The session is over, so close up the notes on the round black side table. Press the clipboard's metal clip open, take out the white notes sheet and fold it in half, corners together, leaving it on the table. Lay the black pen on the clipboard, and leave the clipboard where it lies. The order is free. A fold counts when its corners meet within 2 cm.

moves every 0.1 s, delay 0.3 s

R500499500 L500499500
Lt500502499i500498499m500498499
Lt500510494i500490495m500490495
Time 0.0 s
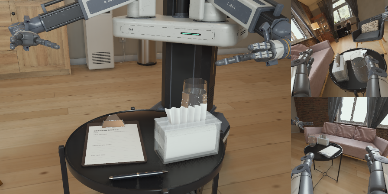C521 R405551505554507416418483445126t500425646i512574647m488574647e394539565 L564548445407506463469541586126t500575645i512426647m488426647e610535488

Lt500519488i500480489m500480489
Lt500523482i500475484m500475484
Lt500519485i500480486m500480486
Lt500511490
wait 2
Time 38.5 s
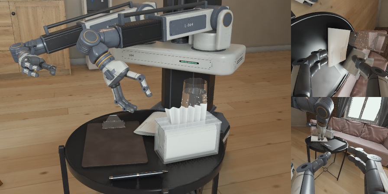C521 R413572496563512423427475436041t500470646i512528647m488528647e397559554 L497586460566569471563428472060t500539646i512462646m488462646e477542494

hold
hold
hold
hold
hold
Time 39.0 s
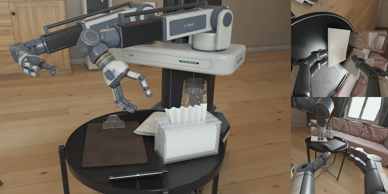C521 R413572496563512423427475436041t500470646i512528647m488528647e397559554 L497586460566569471564428472060t500539646i512462646m488462646e477542494

hold
hold
hold
L515498493
L529499487
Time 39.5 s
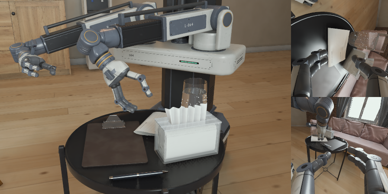C521 R413572496563512423427475436041t500470646i512528647m488528647e397559554 L497586460566569471564428472060t500539646i512462646m488462646e477542494

L531503487
L525507490
L516511493
L508514497
L504513499
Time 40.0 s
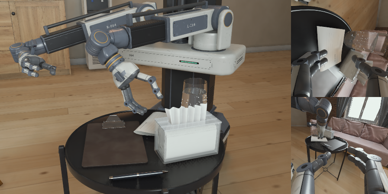C521 R413572496563512423427475436041t500470646i512528647m488528647e397559554 L508588455566570471564428472060t500539646i512462646m488462646e487543490

L502510500
L500508500
L500507500
hold
L500500501
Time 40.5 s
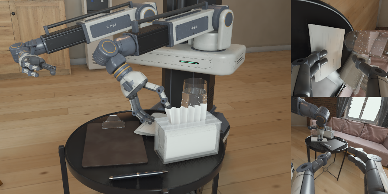C521 R413572496563512423427475436041t500470646i512528647m488528647e397559554 L511594454566569471564428472060t500539646i512462646m488462646e489548489

hold
hold
L502499502
L503499505
L504499506m500499501
L504499506i500498501
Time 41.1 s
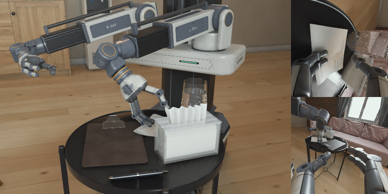C521 R413572496563512423427475436041t500470646i512528647m488528647e397559554 L511596454566570471564428472060t500539646i512463646m488462646e489549489

L504500505
L503500505
L502500503
Lm500498500
Li500497500
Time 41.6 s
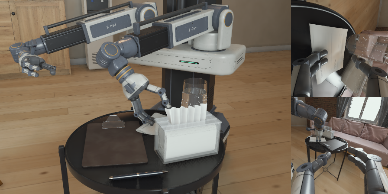C521 R413572496563512423427475436041t500470646i512528647m488528647e397559554 L512596457566570471564428472060t500539646i512463647m488463647e491549492

hold
L501498500i500496500m500497500
L501491501
L500483501
L496476502499500499500i500501500m500501500
L491473503
L485470504
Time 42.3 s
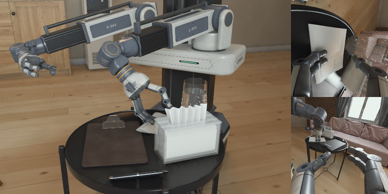C521 R413573496563512423427475436041t500470646i512528647m488528647e397559554 L513595458566570471564428472061t500539646i512461647m488461647e491548493

L483470505
L489480503500499500500
hold
hold
hold
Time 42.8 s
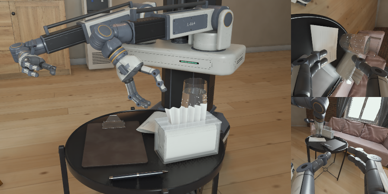C521 R413572496563512423427475436041t500470646i512528647m488528647e397559554 L507580459566569470563428472061t500539646i512461647m488462647e486537494

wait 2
Lt500505501i500495501m500495501
Lt500515503i500484502m500483502
Lt500525502i500476501m500476501
Lt500529500i500470499m500470499
Lt500520498m500478498
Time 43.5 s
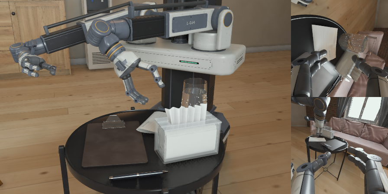C521 R413572496563512423427475436041t500470646i512528647m488528647e397559554 L506579459566569471563428473071t500544647i512456648m488457648e485536494

Lt500514497i500487498m500487498
hold
Lt500503498
L500499499499499501500t500496500i500504500m500504500
L497497491495494507500t500487500i500512500m500511500
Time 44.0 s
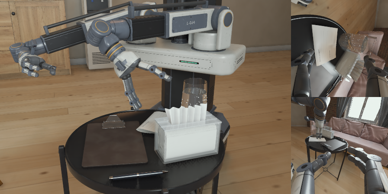C521 R413572496563512423427475436041t500470646i512528647m488528647e397559554 L506579459566569471563428473126t500574646i512427647m488427647e485536494

L493496482490489513500t500488500
L492495477488486515500t500490499i500510499m500510499
L492495477489485515500t500493499i500510499m500510499
L492495477489485515500t500494500i500510500m500510500
L492495477489484515500t500494500i500511500m500511500
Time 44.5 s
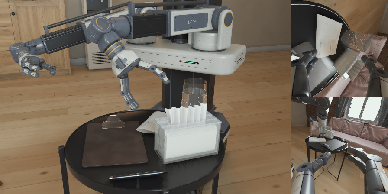C521 R413572496563512423427475436041t500470646i512528647m488528647e397559554 L503578454560574471574434488109t500564646i512438647m488437647e485533490

L493495478489484515500t500494500i500512499m500512500
L493495478490484516500t500493500i500511496m500511497
L492495477491484516500t500492500i500512490m500511491
L492496477491484515500t500492500i500513485m500513485
L492496478492483515500t500491497i500511488m500512487
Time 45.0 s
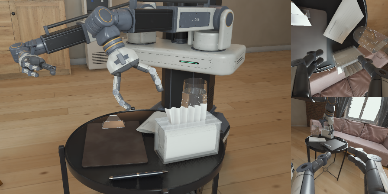C521 R413572496563512423427475436041t500470646i512528647m488528647e397559554 L498576441547584471588459524084t500554646i512453646m488453647e487527478

L492495478493482515500t500491493i500511493m500511492
L492495477494482515500t500491490i500510498m500510497
L493496477494483516500t500488486i500506499m500506499
L493496478495482516500t500489489i500506499m500506499
L494497478496482515500t500491494i500505500m500506500
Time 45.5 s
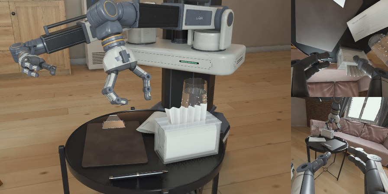C521 R413572496563512423427475436041t500470646i512528647m488528647e397559554 L493575429531591472581489557053t500541641i512472631m488471631e489522467

L496500477496482515500t500494498m500505500
L498502477497481515500t500495500i500503500
L499504478498481515500t500493501
L501507478499481515500t500496500i500501499m500501499
L504510478500481515500t500494498i500504498m500504498
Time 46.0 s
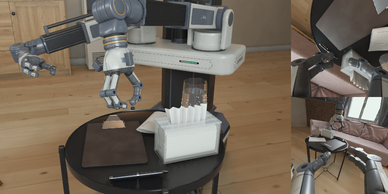C521 R413572496563512423427475436041t500470646i512528647m488528647e397559554 L489575415513595473552517584029t500526629i512480631m488480631e495519452

L505512478500481515500t500500499i500501499m500501499
L507514478501481515500t500497498i500503499m500503499
L509516478502481515500t500500501i500498501m500498501
L510517478502481515500
L510518478502481514500
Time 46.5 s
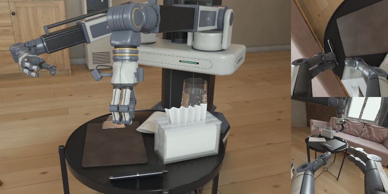C521 R413572496563512423427475436041t500470646i512528647m488528647e397559554 L490580404497597475517525595021t500521628i512483629m488483630e502522442

L510518478503481514500
L510517479504482514500
L506509487502489509500
hold
hold
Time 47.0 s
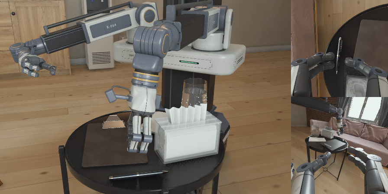C521 R413573496563512423427475436041t500470646i512528647m488528647e397559554 L495592390479595477471517594023t500521629i512481630m488481630e516533428

L501499501
L501499501500500500500
hold
L501504501
L502515501501500500500
L502520501
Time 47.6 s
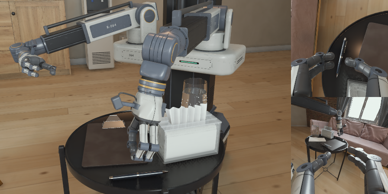C521 R413572496563512423427475436041t500470646i512528647m488528647e397559554 L495593389477594477468515593023t500521629i512481630m488481630e518534427

L501518501501500500500
L501512501
L501505500
hold
hold
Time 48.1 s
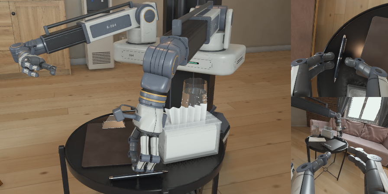C521 R413572496563512423427475436041t500470646i512528647m488528647e397559554 L496600389477595478468514594023t500521629i512481630m488481630e518541427

hold
L500499501
L500501501
L500503500
L501504500
L501504501
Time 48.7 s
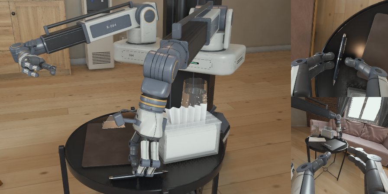C521 R413572496563512423427475436041t500470646i512528647m488528647e397559554 L496602389477595478468514594023t500521629i512481630m488481630e518542426

L501503501500500501500
L500503500
L500503500
L500498501
hold
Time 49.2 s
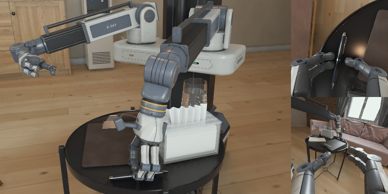C521 R413572496563512423427475436041t500470646i512528647m488528647e397559554 L496605389476595478468514594023t500521629i512481630m488481630e518544426

Lt500500501
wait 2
L501499500
Lt500498500i500502500m500502500
Lt500495500i500505500m500505500
L500499500
Lt500496500i500505500m500505500
Lt500497500i500505500m500505500
